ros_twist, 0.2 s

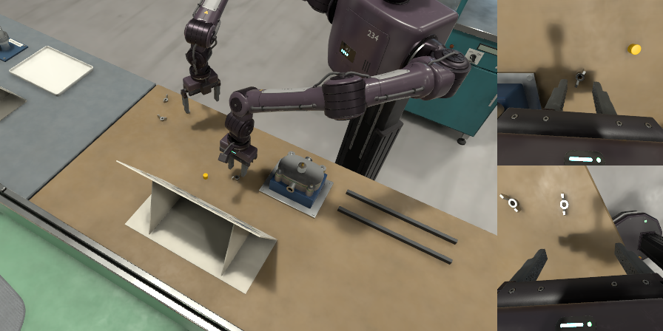R 465 -341 91, 0 0 -100, -100 2 0, 110. L 502 -52 52, 0 1 -100, 36 -93 -1, 40. Base. Camera 971 598 1088, -38 -49 -78, -82 56 5

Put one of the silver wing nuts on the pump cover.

right_twist: {linear: {x: 0.000, y: 0.000, z: 0.000}, angular: {x: 0.00, y: 0.00, z: 0.00}}
right_gripper: {position: 0.110}
left_twist: {linear: {x: -0.001, y: 0.002, z: -0.050}, angular: {x: 0.00, y: 0.00, z: 0.00}}
left_gripper: {position: 0.040}
cmd_vel: {linear: {x: 0.000, y: 0.000}, angular: {z: 0.00}}
